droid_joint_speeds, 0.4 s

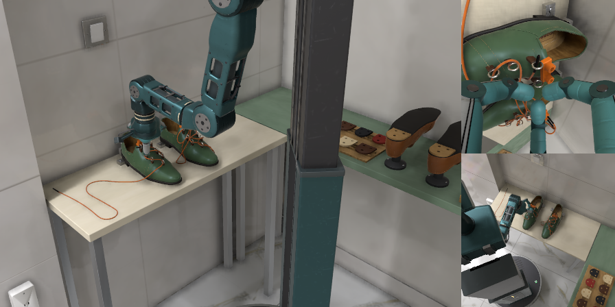R joints 42 7 94 1 -97 46, 349 -328 122, 7 -67 -74, 0 -74 67, 12, tips 0 -14 137, 13 7 137, -12 7 136. Torso joints 828. Base. Camera 148 1215 934, -4 -87 -49, -100 5 -1

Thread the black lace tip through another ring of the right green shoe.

[-0.21, 0.04, -0.15, -0.29, 0.04, -0.02, 0.89, 0.000, -0.005, 0.000, 0.002, 0.002, 0.001, -0.005, 0.002, 0.000, 0.000, 0.000, 0.000, 0.000]
